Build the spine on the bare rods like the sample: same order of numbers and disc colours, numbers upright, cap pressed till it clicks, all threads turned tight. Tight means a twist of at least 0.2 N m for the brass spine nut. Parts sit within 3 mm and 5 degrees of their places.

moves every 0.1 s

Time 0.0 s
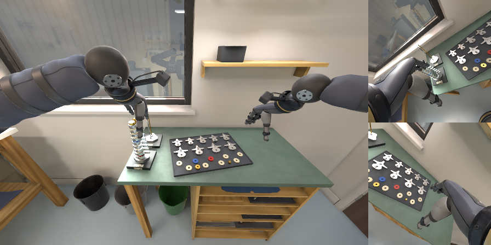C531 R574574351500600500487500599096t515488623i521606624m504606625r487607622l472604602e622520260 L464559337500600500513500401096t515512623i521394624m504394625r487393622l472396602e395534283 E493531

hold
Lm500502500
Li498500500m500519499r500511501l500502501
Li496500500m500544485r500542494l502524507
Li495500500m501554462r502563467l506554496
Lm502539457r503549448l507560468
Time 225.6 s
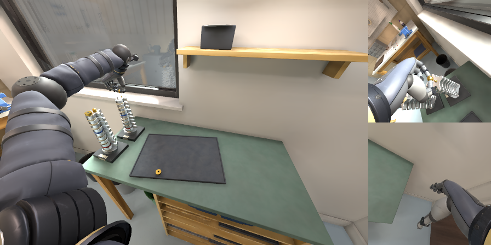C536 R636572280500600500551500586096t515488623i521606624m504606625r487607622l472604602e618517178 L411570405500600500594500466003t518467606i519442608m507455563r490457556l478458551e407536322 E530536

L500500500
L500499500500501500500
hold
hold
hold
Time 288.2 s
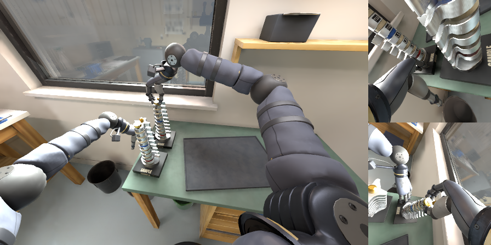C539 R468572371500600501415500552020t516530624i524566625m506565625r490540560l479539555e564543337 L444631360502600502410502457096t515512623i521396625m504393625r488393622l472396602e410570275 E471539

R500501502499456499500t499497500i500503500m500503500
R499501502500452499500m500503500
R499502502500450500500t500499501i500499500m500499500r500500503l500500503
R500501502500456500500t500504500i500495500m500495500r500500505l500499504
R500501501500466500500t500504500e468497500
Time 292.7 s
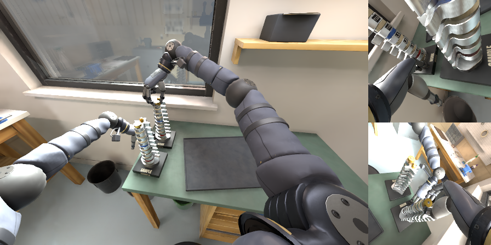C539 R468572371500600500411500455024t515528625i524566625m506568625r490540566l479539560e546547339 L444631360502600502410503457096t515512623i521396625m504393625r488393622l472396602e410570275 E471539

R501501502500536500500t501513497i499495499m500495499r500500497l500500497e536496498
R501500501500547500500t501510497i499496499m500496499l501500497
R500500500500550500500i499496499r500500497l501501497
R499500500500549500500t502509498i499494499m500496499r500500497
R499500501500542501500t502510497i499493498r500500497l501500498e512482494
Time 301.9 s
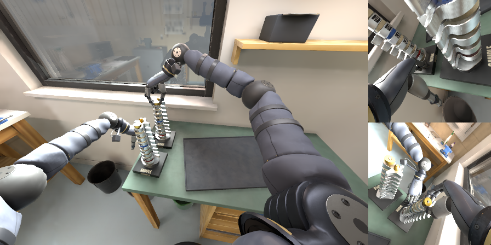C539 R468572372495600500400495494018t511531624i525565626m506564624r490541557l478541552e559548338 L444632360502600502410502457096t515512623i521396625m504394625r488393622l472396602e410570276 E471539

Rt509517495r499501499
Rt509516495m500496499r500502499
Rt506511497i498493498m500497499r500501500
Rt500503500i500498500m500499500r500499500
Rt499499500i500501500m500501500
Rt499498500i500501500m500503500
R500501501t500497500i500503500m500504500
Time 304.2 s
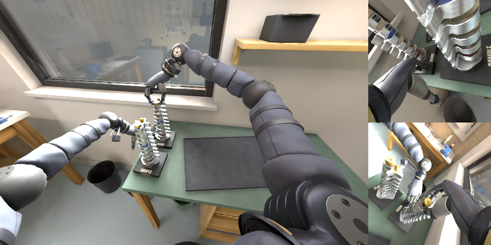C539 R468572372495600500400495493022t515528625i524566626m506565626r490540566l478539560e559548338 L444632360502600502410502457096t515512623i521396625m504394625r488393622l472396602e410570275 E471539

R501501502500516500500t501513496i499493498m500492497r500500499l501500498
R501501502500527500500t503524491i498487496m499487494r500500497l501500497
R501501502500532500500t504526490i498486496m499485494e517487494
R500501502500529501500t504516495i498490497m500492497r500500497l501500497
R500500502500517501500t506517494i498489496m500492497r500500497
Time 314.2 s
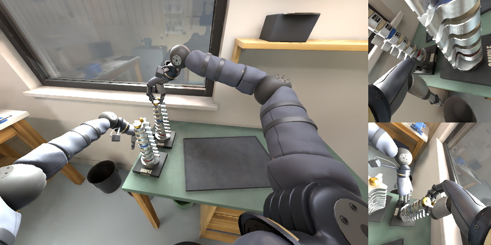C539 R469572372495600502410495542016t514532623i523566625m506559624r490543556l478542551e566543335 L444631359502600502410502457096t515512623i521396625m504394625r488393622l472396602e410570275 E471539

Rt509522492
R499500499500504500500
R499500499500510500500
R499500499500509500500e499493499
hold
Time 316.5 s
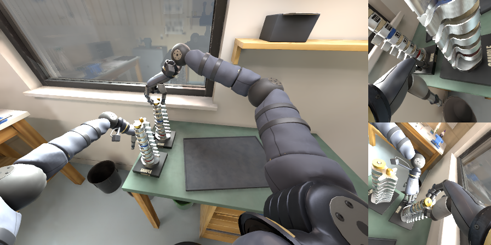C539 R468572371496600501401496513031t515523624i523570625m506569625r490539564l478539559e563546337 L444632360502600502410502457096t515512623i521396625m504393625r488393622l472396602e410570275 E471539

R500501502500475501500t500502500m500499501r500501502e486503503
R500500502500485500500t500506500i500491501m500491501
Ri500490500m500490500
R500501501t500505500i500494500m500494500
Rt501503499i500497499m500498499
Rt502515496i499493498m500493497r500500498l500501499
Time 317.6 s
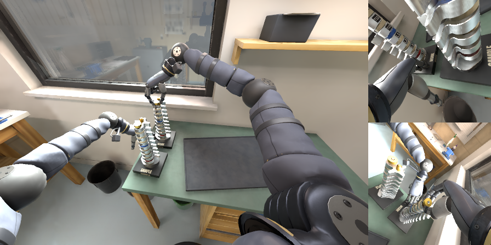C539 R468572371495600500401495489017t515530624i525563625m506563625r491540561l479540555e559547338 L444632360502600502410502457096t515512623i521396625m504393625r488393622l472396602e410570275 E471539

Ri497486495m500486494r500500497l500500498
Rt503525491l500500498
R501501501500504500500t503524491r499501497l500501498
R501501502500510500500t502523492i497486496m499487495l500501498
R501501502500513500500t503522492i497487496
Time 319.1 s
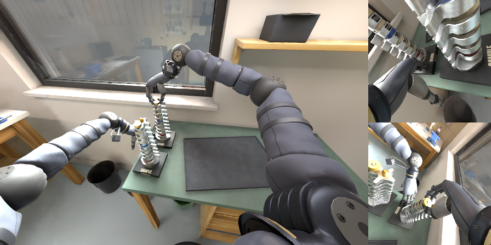C539 R468572372495600502402495521017t514530624i525564626m506561625r490543556l478542551e564545337 L444632360502600502410502457096t515512623i521396625m504394625r488393622l472396602e410570275 E471539

R501501501500509500500t507517495m500492497
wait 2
Rt508518495
Lm499501502
Rt504509498i498494498m500496498
Rt500500499i500499500m500499500
Rt500499500i500501500m500501500
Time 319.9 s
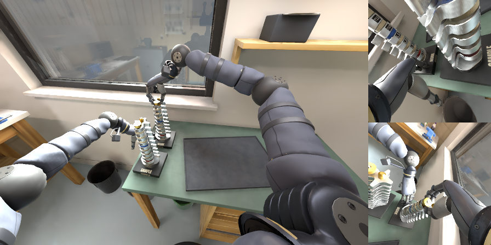C539 R468572372495600502404495527019t512529624i525565626m507562626r490543556l478542551e565544336 L444632360502600502410503457096t515512623i521396625m504394626r488393622l472396602e410570275 E471539

Rt501497500i500502500m500502500
Rt501496500i500504500m500504500
Rt501493500i500507499m500509499r500499502l500499501
Rt501496500i499505499m500509499r500498506l501497503
Rm500505500r500499504l501498505 Lm500501500
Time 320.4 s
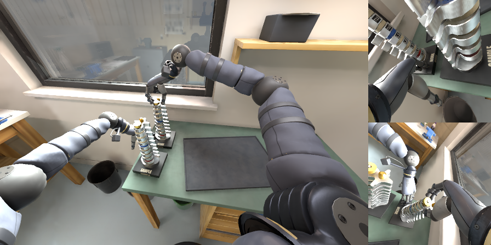C539 R468572372495600502404495527034t514523624i525572625m507572625r490541560l479539553e565544336 L444631360502600502410503457096t515512623i521396625m504394626r488393622l472396602e410570275 E471539

Rt501500500i499500500m500500501l500499503
Rr500499505l500500502
R500495501m500499500r500499505l500500502 L499500499m500500501
R500486501 L497489498
R500481500r500500502l500500502 L495480498
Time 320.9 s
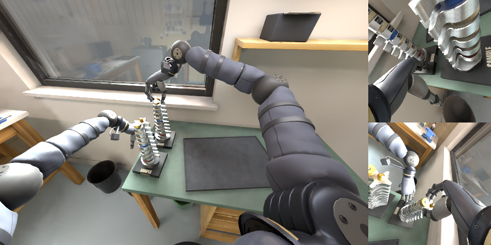C539 R469569372495600502404495527033t514523624i524571625m507571625r490540565l478539557e565543335 L443629359501600501410501457096t515512623i521396625m504394626r488393622l472396602e409568274 E471539

R500482499 L494477497
R505487497t501492500i500508500m500508500l501500502 L492483494500502500500
R512492494 L488492492500505500500m500500499
R522494491e521497494 L480498488500510501500
R532493487t500497500e531498490 L473499483501514501500
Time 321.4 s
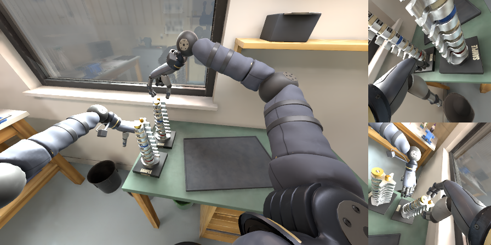C539 R474563369495600502404495527048t515515624i524579625m507579625r490540566l479539559e569540334 L437623355500600501406500465096t515512623i521396625m504394625r488393622l472396602e404564272 E471539

R539492484e536501487 L463498477502518501500e485498490
R543491481 L455498471503522502500
R543491482 L462498475503519502500
R540492484 L482500487501510501500
R534494488
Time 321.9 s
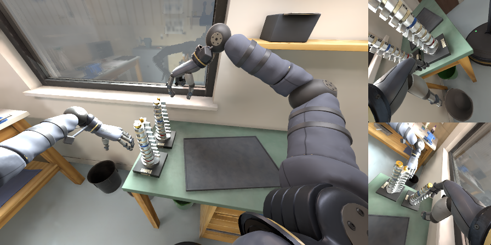C539 R498558360495600502404494527050t515514624i524579625m507579625r490540566l479539559e589543326 L419622344498600506400499495096t515512623i521396625m504394625r488393622l472396602e396564267 E471539

R526496492 L501500501
R515497495
hold
R500500499
hold
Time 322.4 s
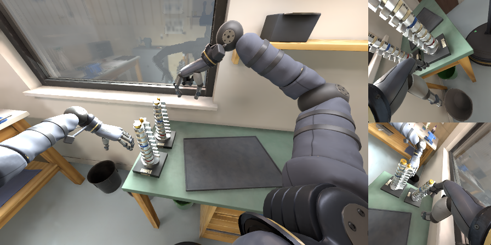C539 R503557358495600502404495527050t515514624i524579625m507579625r490540566l479539559e595544323 L419622344498600505400498495096t515512623i521396625m504394625r488393622l472396602e397563267 E471539

hold
hold
hold
hold
R500500499
hold
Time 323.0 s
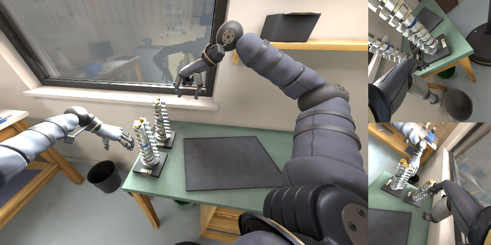C539 R503557358495600502404495527050t515514624i524579625m507579625r490540566l479539559e594544323 L419622344498600505400498495096t515512623i521396625m504394625r488393622l472396602e397563267 E471539

hold
hold
hold
hold
hold
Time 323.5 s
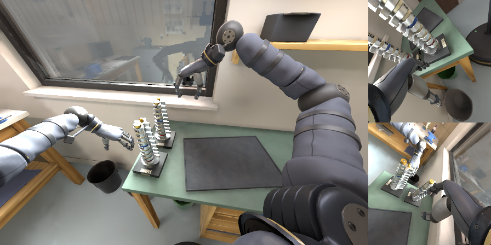C539 R503557358495600502404495527050t515514624i524579625m507579625r490540566l479539559e594544323 L419622344498600505400498495096t515512623i521396625m504394625r488393622l472396602e397563267 E471539

hold
hold
hold
hold
hold
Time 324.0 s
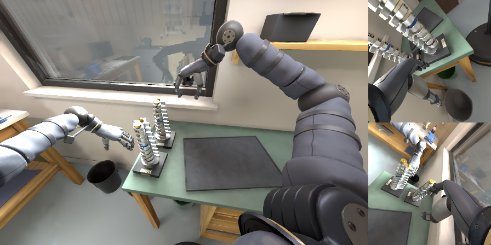C539 R503557358495600502404495527050t515514624i524579625m507579625r490540566l479539559e594544323 L419622344498600505400498495096t515512623i521396625m504394625r488393622l472396602e397564267 E471539

done
